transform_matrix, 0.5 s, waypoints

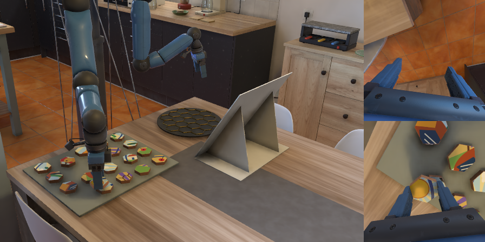R 527 -569 804, 0 0 -100, -66 75 0, 53. L 276 466 864, 14 18 -97, -79 62 0, 94. Base. Camera 1376 -1329 1568, -51 75 -43, 82 57 3
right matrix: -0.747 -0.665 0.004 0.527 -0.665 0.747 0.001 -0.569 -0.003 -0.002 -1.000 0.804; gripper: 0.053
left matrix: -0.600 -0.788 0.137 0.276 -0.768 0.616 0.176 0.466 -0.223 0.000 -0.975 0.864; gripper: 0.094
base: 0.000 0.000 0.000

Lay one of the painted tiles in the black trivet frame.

right matrix: -0.982 -0.187 0.008 0.536 -0.187 0.982 0.005 -0.368 -0.009 0.003 -1.000 0.811; gripper: 0.043
left matrix: -0.600 -0.788 0.138 0.276 -0.768 0.616 0.175 0.466 -0.223 -0.001 -0.975 0.864
